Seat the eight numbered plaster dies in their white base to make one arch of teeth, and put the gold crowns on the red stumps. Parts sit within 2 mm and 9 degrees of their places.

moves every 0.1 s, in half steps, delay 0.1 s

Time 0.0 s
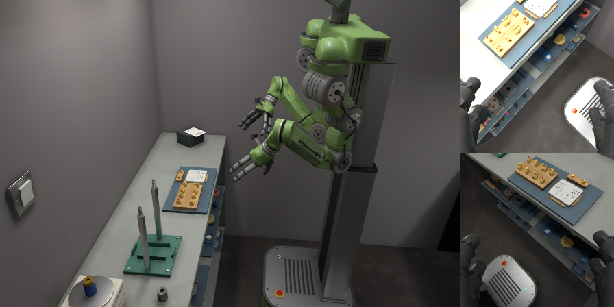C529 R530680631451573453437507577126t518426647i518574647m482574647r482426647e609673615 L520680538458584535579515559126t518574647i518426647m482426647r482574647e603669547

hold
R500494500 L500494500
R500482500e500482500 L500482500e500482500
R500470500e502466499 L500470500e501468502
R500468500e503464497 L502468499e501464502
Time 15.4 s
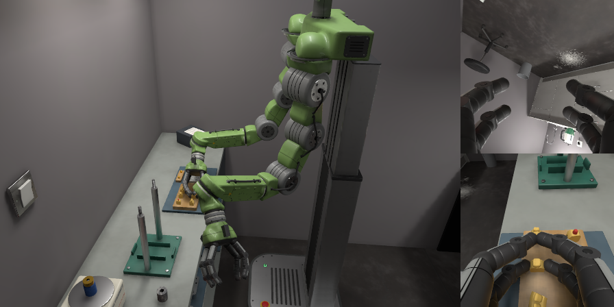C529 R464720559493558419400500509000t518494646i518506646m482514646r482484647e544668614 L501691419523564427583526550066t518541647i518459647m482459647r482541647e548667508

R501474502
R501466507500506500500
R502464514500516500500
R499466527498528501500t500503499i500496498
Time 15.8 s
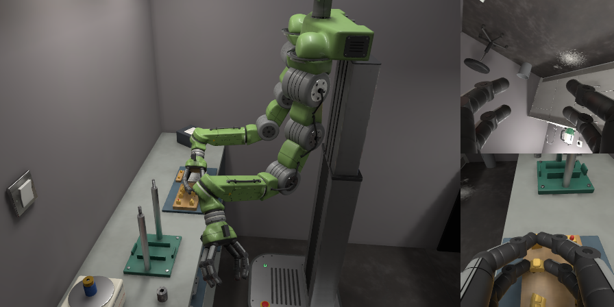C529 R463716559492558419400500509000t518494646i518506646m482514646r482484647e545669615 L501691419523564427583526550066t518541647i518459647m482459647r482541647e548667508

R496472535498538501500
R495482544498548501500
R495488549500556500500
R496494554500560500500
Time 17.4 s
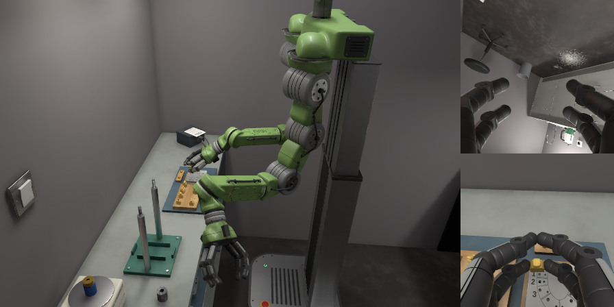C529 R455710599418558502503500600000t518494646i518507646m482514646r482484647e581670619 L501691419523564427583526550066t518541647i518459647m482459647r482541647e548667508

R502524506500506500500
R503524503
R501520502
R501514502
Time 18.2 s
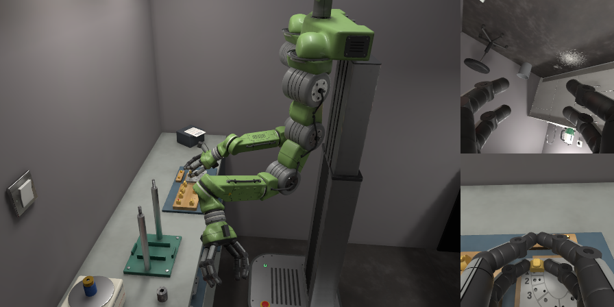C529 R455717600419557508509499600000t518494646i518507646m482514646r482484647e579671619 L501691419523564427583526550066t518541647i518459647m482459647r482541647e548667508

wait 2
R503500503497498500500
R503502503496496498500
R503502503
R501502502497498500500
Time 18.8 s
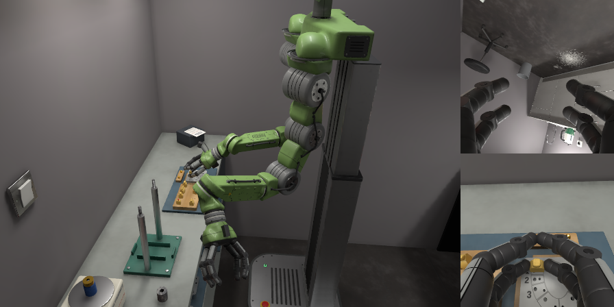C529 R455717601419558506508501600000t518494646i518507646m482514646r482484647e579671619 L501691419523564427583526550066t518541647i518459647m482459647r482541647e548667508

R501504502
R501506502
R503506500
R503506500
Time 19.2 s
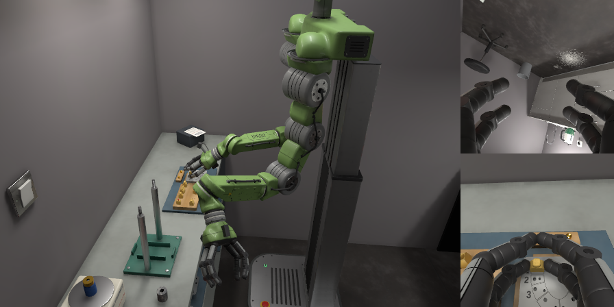C529 R455719601419558504507502600000t518494646i518507646m482514646r482484647e579671619 L501691419523564427583526550066t518541647i518459647m482459647r482541647e548667508

hold
hold
hold
R501502502
R501506502
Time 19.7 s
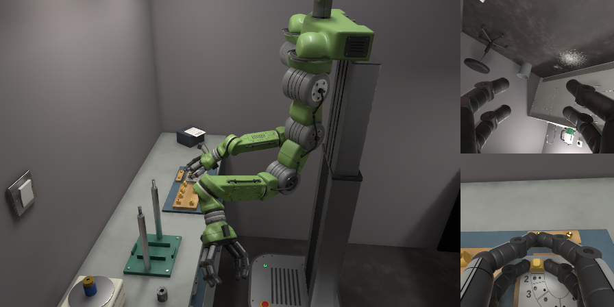C529 R455719601419558504507502600000t518494646i518507646m482514646r482484647e579671619 L501691419523564427583526550066t518541647i518459647m482459647r482541647e548667508

R501506502
R503504500
Rt500498500i500501500m500497499r500504499
Rt500491500i500508500m500502499r500499499
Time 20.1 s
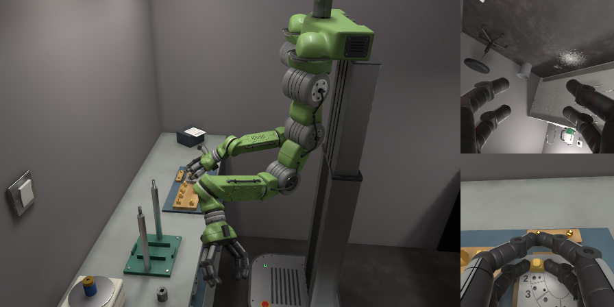C529 R455721601419558504507502600000t518494646i518507646m482514646r482484647e579671619 L501691419523564427583526550066t518541647i518459647m482459647r482541647e548667508

Rt500487500i500513500m500505500r500497500
Rm500505500r500496500
hold
hold
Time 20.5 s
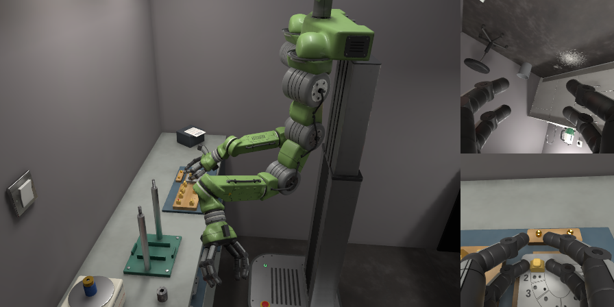C529 R455721601419558504507502600018t518482646i518517646m482518646r482482646e579671619 L501691419523564427583526550066t518541647i518459647m482459647r482541647e548667508

hold
hold
R501492502
R501484502
R501474502
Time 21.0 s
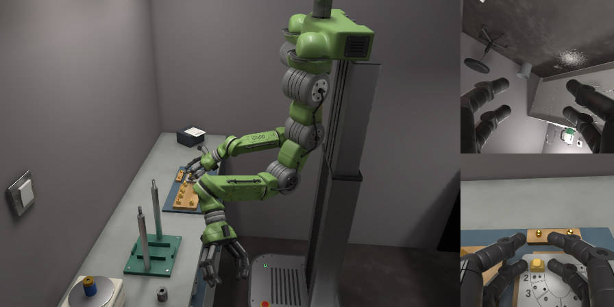C529 R455720601419558504507502600023t518480646i518520646m482520646r482480647e579671619 L501691419523564427583526550066t518541647i518459647m482459647r482541647e548667508

R503468500
R502464493500492500500
R498466483500484500500
R497476471500472500500
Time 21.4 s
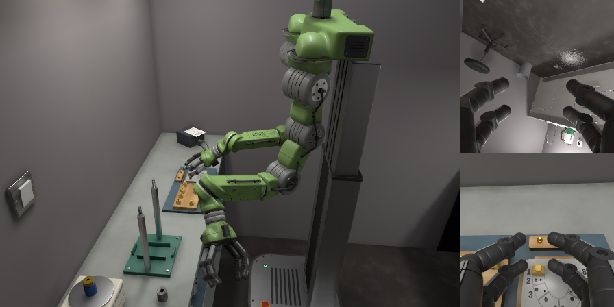C529 R455714600419558503505502600023t518480646i518520646m482520646r482480647e580671619 L501691419523564427583526550066t518541647i518459647m482459647r482541647e548667508

R495486460502462499500
R493492448500450500500
R490496440500442500500
R491498437500440500500r500501500
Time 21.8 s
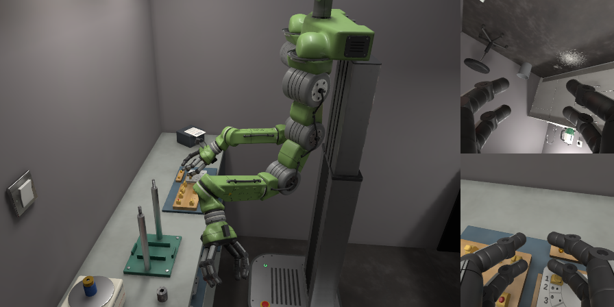C529 R454711591421559482479501598023t518480646i518520646m482520646r482480647e578670618 L501691419523564427583526550066t518541647i518459647m482459647r482541647e548667508

R489498435500440500500m500499500
R491498434498438501500
R491498434498438501500
R491498434500436500500
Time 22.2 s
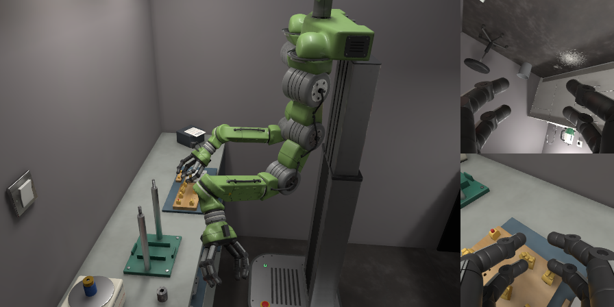C529 R452711576435559451440500580023t518480646i518520646m482520646r482481647e569671616 L501691419523564427583526550066t518541647i518459647m482459647r482541647e548667508

R491498434500438500500
R489498435500438500500
R489502435500438500500
R490506443502444499500
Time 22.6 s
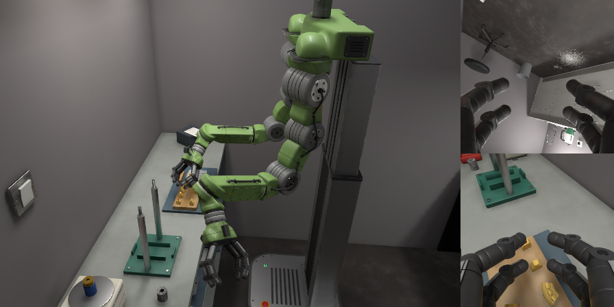C529 R450711562462558428411499546023t518480646i518520646m482519646r482481647e550669614 L501691419523564427583526550066t518541647i518459647m482459647r482541647e548667508

R492510451502454499500
R496510464502466499500
R500508476500476500500
hold
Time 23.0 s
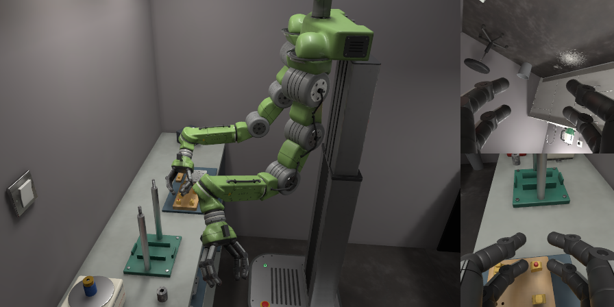C529 R448713550488559420401499514023t518480646i518520646m482519646r482481647e532663611 L501691419523564427583526550066t518541647i518459647m482459647r482541647e548667508

R502500499
hold
hold
R503506500
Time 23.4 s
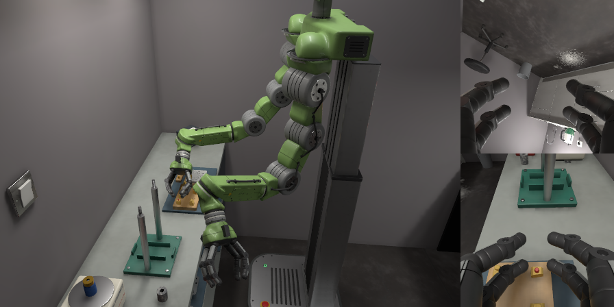C529 R449713549492559419400499509023t518480646i518520646m482519646r482481647e529661610 L501691419523564427583526550066t518541647i518459647m482459647r482541647e548667508

R503516500500502497500
R503524503
R501524502500502500500
R503522503
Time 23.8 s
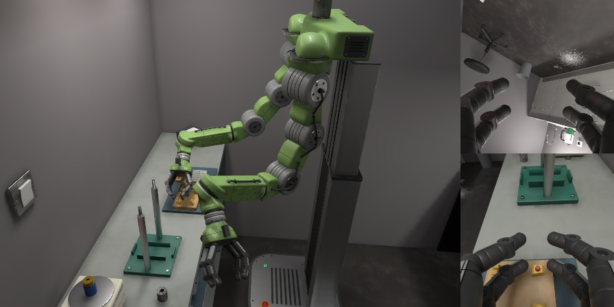C529 R449717549492559420400501510023t518480646i518520646m482519646r482481647e528661610 L501691419523564427583526550066t518541647i518459647m482459647r482541647e548667508

R504518502t500502500i500498500m500498500r500503500
R501510502t500504500i500496500m500495500r500505500
R501504502r500505500
Rt500504500i500496500m500495500r500505500
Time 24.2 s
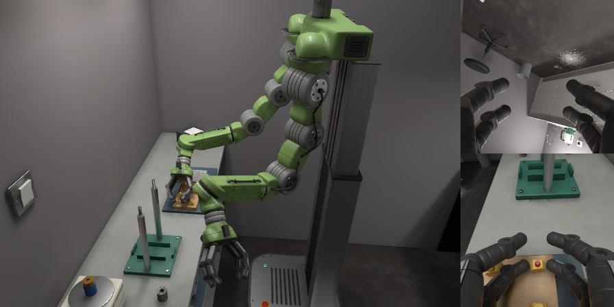C529 R449721549492559420401500510020t518482646i518518646m482518646r482483647e527661610 L501691419523564427583526550066t518541647i518459647m482459647r482541647e548667508

Rt500504501i500496501m500500499r500501500
Rt500504501i500496501m500500499
Rt500504500i500495500r500500499
Rt500506499i500494499m500500501
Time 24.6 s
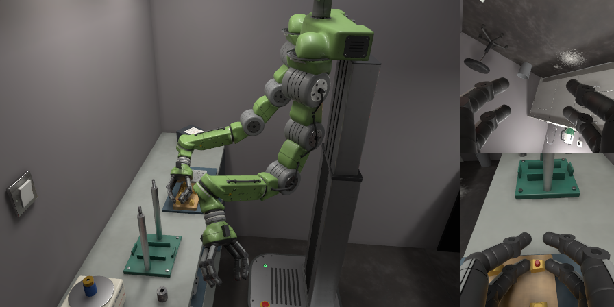C529 R449721549492559420401500510011t518487647i518514647m482517646r482484647e527661610 L501691419523564427583526550066t518541647i518459647m482459647r482541647e548667508

Rt500506500i500494500m500501501
Rt500505500i500495500
Rt500504500i500495500
Rt500502499i500496498m500494498r500505499
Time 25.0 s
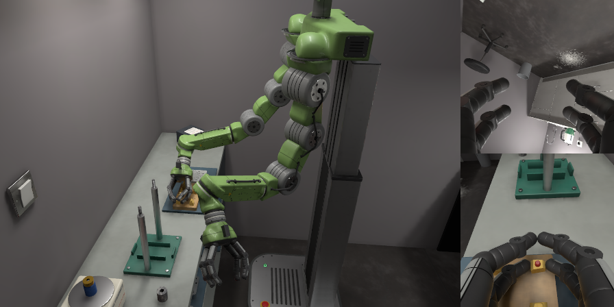C529 R449721549492559420401500510000t518493647i518508647m482517647r482484647e527661610 L501691419523564427583526550066t518541647i518459647m482459647r482541647e548667508

Rt500503498i500494497m500491497r500507498
Rt500504498m500492498
hold
hold
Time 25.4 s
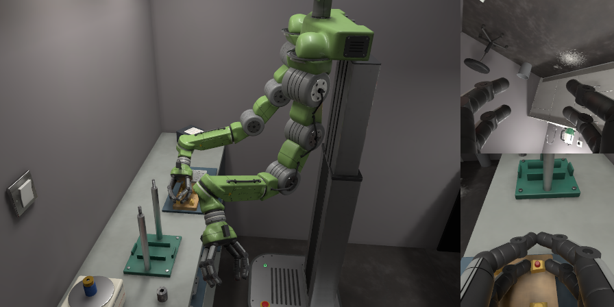C529 R449721549492559420401500510000t518494646i518506646m482515647r482485646e527661610 L501691419523564427583526550066t518541647i518459647m482459647r482541647e548667508

R501494502t500503499
R501488502
R503480500
R503472503
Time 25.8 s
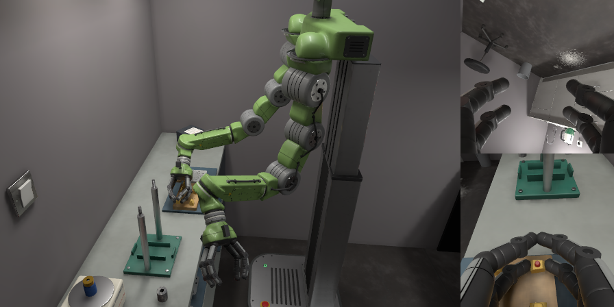C529 R449720549492559420401500510000t518494647i518507646m482515647r482485646e527661610 L501691419523564427583526550066t518541647i518459647m482459647r482541647e548667508

R503466510500508500500
R508464522500518500500
R511466538500530500500i500496498
R515472551498542501500e588538517
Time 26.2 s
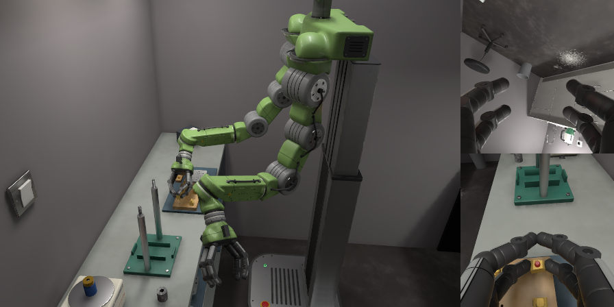C529 R449714551487559421401500517000t518494647i518507646m482515647r482485646e533663611 L501691419523564427583526550066t518541647i518459647m482459647r482541647e548667508

R519484562498554501500e607538517
R521490574499564498500e615530515
R521494577500566500500t500502498e613518512
R521498577498568501500e606510510
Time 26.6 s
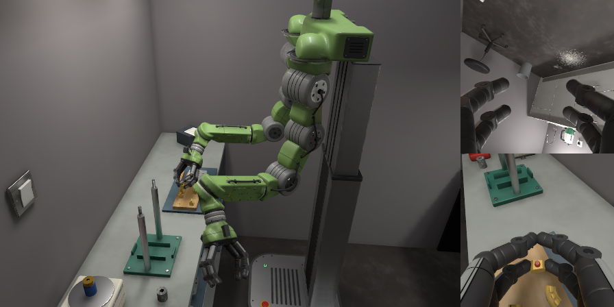C529 R452710564459560431414501552000t518494647i518507646m482515647r482485646e554670615 L501691419523564427583526550066t518541647i518459647m482459647r482541647e548668508

R520500578498568501500e597504509
R520500578501568502500e584498509
R521500577501568502500e571494513
R521500577501568502500e557494514
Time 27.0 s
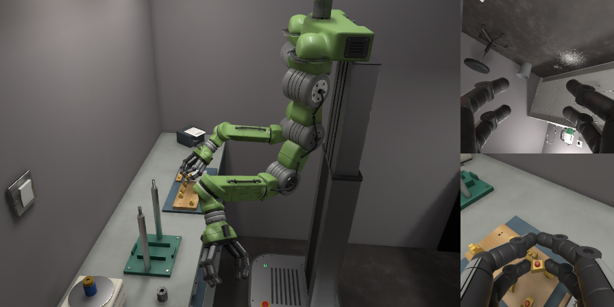C529 R455709581432560458448501585000t518494646i518506646m482515647r482485646e574671617 L501691419523564427583526550066t518541647i518459647m482459647r482541647e548668508

R517502569501562502500e539494514
R514504559501552502500e523496512
R511510543501538502500e512498508
R508514528501526502500e505502506
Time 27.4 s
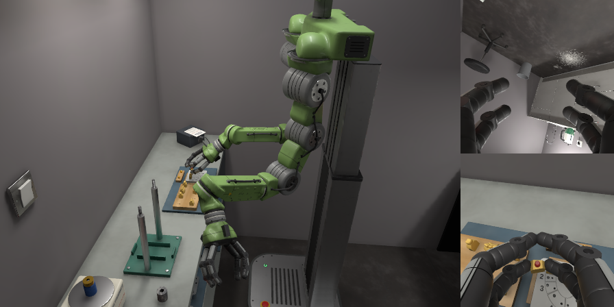C529 R458710596420560490488501599000t518494646i518506646m482515647r482485646e583670619 L501691419523564427583526550066t518541647i518459647m482459647r482541647e548668508

R505520515501514502500
R502524506
R501524502500502500500
R501520502
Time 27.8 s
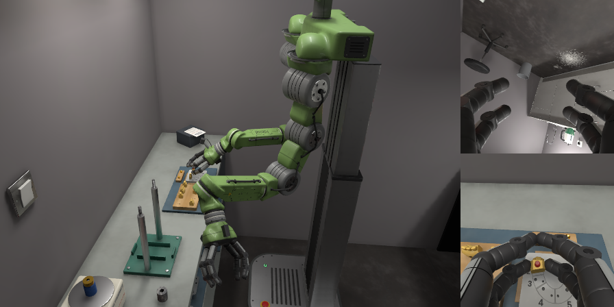C529 R459714600419559500500500600000t518494646i518506646m482515647r482485646e584670620 L501691419523564427583526550066t518541647i518459647m482459647r482541647e548668508

R504516502
R504510502
hold
hold
